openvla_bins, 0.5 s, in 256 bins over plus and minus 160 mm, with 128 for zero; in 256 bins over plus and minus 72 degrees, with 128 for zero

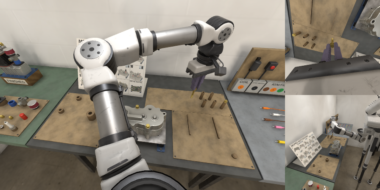R 224 -37 549, 0 70 71, -92 28 -27, 12. Base. Camera 1388, 0 -70 -71

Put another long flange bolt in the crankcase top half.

52 151 81 129 97 97 1 128 128 128
